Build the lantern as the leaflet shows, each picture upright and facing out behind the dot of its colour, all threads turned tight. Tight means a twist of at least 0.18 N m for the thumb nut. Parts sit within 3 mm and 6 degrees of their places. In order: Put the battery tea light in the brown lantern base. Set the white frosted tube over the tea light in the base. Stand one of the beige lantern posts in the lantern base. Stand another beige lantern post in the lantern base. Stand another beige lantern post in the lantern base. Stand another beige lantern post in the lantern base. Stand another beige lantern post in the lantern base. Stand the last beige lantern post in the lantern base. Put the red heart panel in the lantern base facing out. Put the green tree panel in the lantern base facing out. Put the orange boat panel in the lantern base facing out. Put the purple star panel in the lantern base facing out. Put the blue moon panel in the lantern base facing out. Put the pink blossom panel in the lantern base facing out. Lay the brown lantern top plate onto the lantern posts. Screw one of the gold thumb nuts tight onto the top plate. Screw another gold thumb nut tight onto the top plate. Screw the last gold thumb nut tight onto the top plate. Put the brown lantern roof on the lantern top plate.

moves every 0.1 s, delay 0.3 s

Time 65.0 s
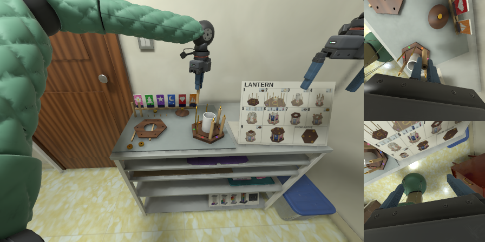C535 R608533338500600500599500483110e688517249 L526553395500600500561500579014e407483352

L508503497
L502505499
hold
L498500499
hold
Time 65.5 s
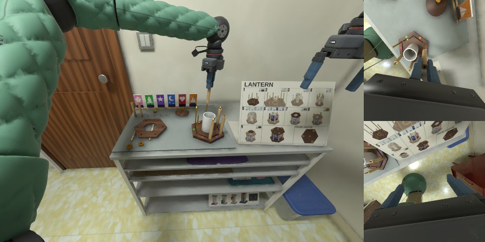C535 R608533338500600500599500483110e687517249 L535553393500600500561500579014e415482353

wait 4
L498498499
hold
hold
hold
L498502499
